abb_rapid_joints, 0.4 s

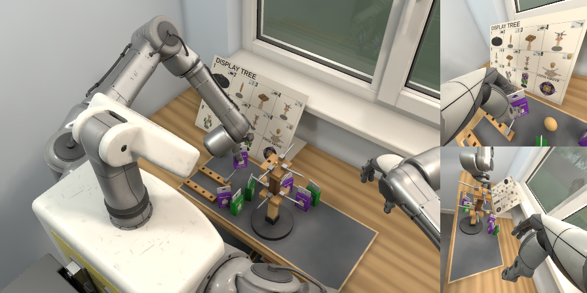R joints 51 77 -47 129 80 -56 14, 568 -244 353, 0 0 -100, 64 77 0, 82, tips 11 2 134, 26 99 135, 7 100 135, -11 43 71. L joints 94 41 -128 102 -137 59 -12, 622 227 140, 27 -21 -94, -61 -79 0, 17, tips 16 -33 134, 25 -66 135, 6 -66 135, -11 -44 62. Torso joints 863. Base. Camera -141 -380 1192, 51 47 -72, 63 -77 -5
T_ROB_R: MoveAbsJ [50.5,77.4,-47.5,128.6,79.8,-55.5,13.5], vmax, fine, tool0;
T_ROB_R: g_MoveTo 81.5;
T_ROB_R: Set_thumb [10.6,1.8,133.7];
T_ROB_R: Set_index [25.9,99.5,135.5];
T_ROB_R: Set_middle [6.6,99.6,135.3];
T_ROB_R: Set_ring [-10.7,43.2,71.2];
T_ROB_L: MoveAbsJ [94.3,40.9,-127.6,102.3,-137.2,59.1,-12.5], vmax, fine, tool0;
T_ROB_L: g_MoveTo 17.2;
T_ROB_L: Set_thumb [15.6,-32.7,133.9];
T_ROB_L: Set_index [25.3,-66.2,135.3];
T_ROB_L: Set_middle [6.4,-66.0,134.8];
T_ROB_L: Set_ring [-10.8,-44.4,62.4];
Set_torso [863.3];
Set_base [0.0,0.0,0.0];

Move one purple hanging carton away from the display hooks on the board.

T_ROB_R: MoveAbsJ [50.6,77.5,-47.4,128.6,79.9,-55.6,13.5], vmax, fine, tool0;
T_ROB_R: Set_thumb [10.8,1.2,133.8];
T_ROB_R: Set_index [25.9,99.4,135.4];
T_ROB_R: Set_middle [6.5,99.7,135.3];
T_ROB_L: MoveAbsJ [86.8,44.7,-124.7,91.9,-147.2,45.9,-25.0], vmax, fine, tool0;
T_ROB_L: g_MoveTo 2.8;
T_ROB_L: Set_thumb [15.6,-45.7,130.9];
T_ROB_L: Set_index [24.3,-59.1,133.4];
T_ROB_L: Set_middle [5.9,-59.1,132.3];
T_ROB_L: Set_ring [-10.8,-46.8,60.3];
Set_torso [862.4];
